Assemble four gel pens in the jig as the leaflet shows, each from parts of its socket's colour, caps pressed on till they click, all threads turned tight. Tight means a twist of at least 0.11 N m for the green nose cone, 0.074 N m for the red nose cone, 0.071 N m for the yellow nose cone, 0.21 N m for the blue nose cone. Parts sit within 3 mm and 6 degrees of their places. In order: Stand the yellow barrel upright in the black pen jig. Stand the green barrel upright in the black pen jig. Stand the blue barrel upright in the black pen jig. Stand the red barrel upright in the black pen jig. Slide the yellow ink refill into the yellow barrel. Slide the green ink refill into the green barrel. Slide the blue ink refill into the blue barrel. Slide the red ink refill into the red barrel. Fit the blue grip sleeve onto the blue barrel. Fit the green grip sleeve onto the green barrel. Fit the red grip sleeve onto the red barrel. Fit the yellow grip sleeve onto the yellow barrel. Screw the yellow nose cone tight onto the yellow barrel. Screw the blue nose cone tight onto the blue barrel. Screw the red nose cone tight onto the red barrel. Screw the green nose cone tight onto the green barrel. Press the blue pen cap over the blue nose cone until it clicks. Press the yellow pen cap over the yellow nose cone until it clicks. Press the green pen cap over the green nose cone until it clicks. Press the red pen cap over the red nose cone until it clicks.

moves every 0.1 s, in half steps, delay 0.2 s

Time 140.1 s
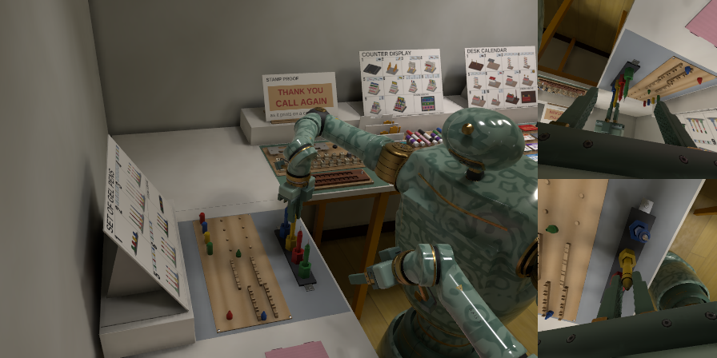C532 R529700512500600499575501567016e549652581 L564680437467570563412500453080e621665346

R502500500500620498500
R502500500500616498500
R502500500500594498500
R502500500500568498500
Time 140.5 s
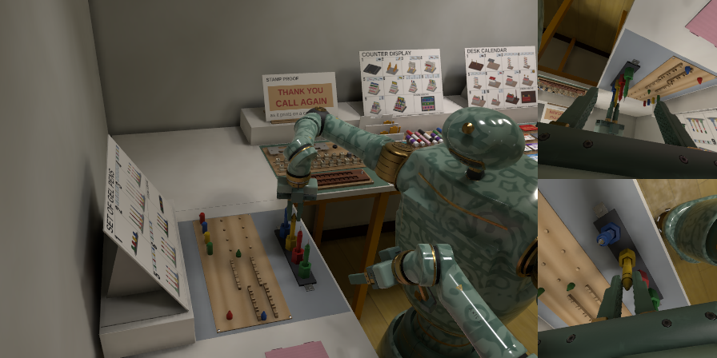C532 R529700512500600499599500486016e549652581 L564680437467570563412500453080e621665346

R502500500500536500500
R502500500500514500500
hold
hold
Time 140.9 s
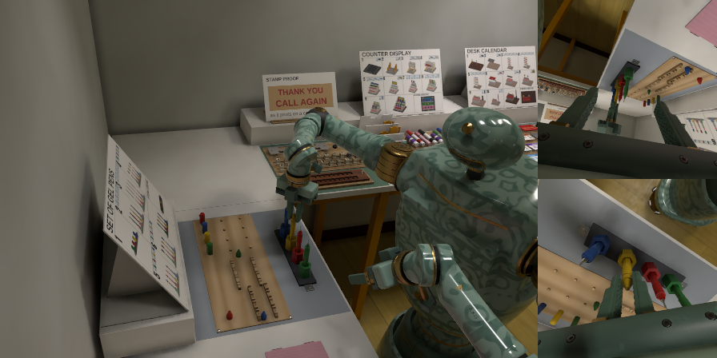C532 R529700512499600499585500447016e549652581 L564680437467570563412500453080e621665346

R500500500500474498510
R500500500500446500508
R500500500500416500500
R502500500500392500500
